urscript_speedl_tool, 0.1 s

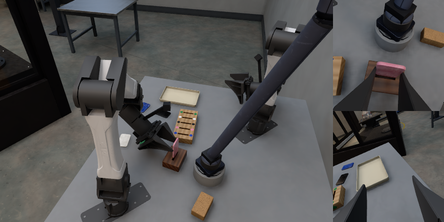R 280 547 895, -86 24 45, 49 12 86, 75. L 20 578 531, 68 67 -31, -42 1 -91, 39. Camera 1458, 0 63 77, 100 0 0

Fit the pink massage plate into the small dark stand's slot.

speedl(in_tool([0.000, 0.000, 0.000, 0.00, 0.00, 0.00]), a=5) # right
rq_move(0) # right
speedl(in_tool([-0.006, -0.001, 0.005, 0.03, -0.01, 0.04]), a=5) # left
rq_move(157) # left
